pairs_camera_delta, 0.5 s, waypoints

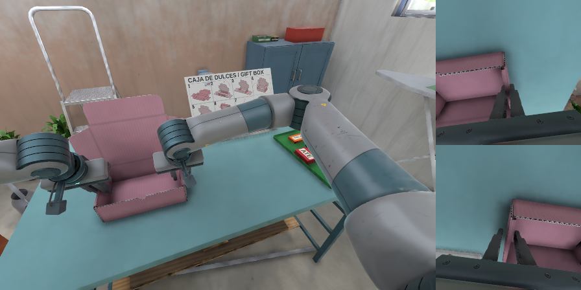R -126 104 640, -14 45 88, -95 18 -24, 30. L -355 137 574, -14 45 88, -95 19 -24, 8. Base. Head -21 37. Camera 1312, 0 -80 -61

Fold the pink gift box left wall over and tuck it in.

R: position x=-30 y=-39 z=-70 rotation rx=-6.2 ry=-4.3 rz=+3.0 | L: position x=-2 y=+8 z=+4 rotation rx=-0.9 ry=+0.0 rz=-0.2 grip=-3 | base forward=+0 left=+0 turn_left=+0.0
